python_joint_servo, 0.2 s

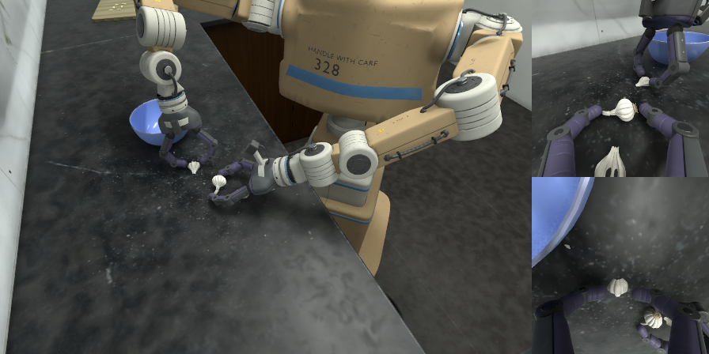R joints 129 44 -124 102 -60 22 34, 452 -282 848, 14 23 -96, -45 88 14, 31, tips 0 -25 130, 0 22 130. L joints 98 -5 -120 68 4 9 -169, 490 -195 854, 18 -89 -42, -98 -19 -1, 54, tips 0 36 146, 0 -35 146. Torso joints 347. Camera 900 97 1401, -63 -27 -73, -38 92 -2
right.servo_j([2.246, 0.760, -2.161, 1.778, -1.041, 0.382, 0.590])
right.gripper.move(0.031)
right.move_thumb(0.000, -0.025, 0.130)
right.move_index(0.000, 0.022, 0.130)
left.servo_j([1.715, -0.079, -2.102, 1.183, 0.077, 0.159, -2.949])
left.gripper.move(0.054)
left.move_thumb(0.000, 0.036, 0.146)
left.move_index(0.000, -0.035, 0.146)
torso.move(0.347)

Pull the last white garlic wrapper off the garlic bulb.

right.gripper.move(0.038)
right.move_thumb(0.000, -0.027, 0.130)
right.move_index(0.000, 0.027, 0.130)
left.gripper.move(0.064)
left.move_thumb(0.000, 0.040, 0.146)
left.move_index(0.000, -0.040, 0.146)
